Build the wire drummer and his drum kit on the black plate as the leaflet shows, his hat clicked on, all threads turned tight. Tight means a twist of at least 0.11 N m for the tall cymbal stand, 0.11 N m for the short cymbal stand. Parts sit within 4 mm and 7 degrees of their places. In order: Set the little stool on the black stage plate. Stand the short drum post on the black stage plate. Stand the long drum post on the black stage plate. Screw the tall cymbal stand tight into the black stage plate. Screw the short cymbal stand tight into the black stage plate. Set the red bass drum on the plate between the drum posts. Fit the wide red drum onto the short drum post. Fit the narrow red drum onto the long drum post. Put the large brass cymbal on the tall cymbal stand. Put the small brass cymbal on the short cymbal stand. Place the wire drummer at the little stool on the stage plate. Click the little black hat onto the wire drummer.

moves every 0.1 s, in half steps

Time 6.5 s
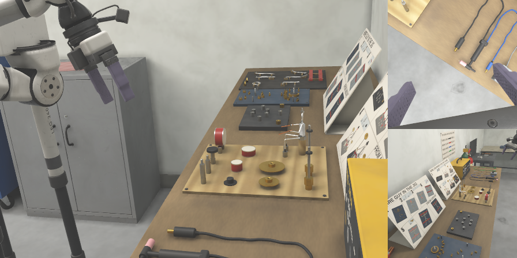C519 R459555465535593493550475417110e353528461

hold
B501502500
B504508500
B508516500
B512524500
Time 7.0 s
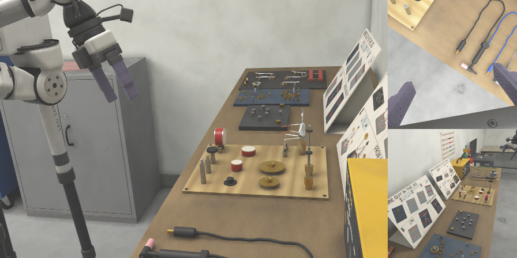C519 R462555468535593493550475417110e355528463

B516530500
B519536499
B521540499
B521542499
B521542500
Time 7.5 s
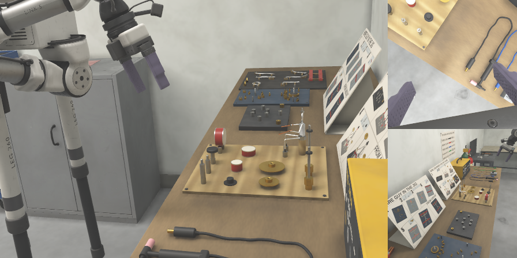C519 R476555484535593493550475417110e369528478

B521540500
B520537500
B517532500
B513526500
B509519499
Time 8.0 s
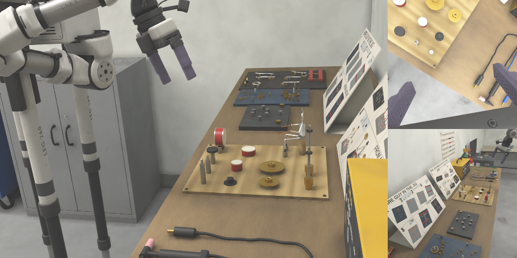C519 R489555498535593493550475417110e382528493

B506511499
hold
hold
hold
hold
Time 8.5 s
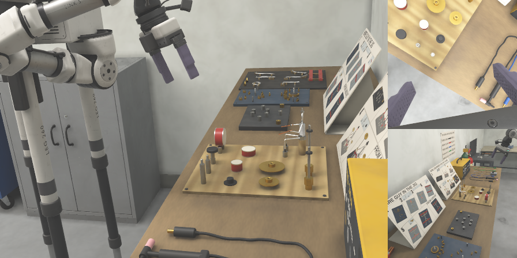C519 R490555499535593493550475417110e384528495

hold
hold
hold
R502510509487468503460
R506522516476436506460
R509530521469416507460e522538477
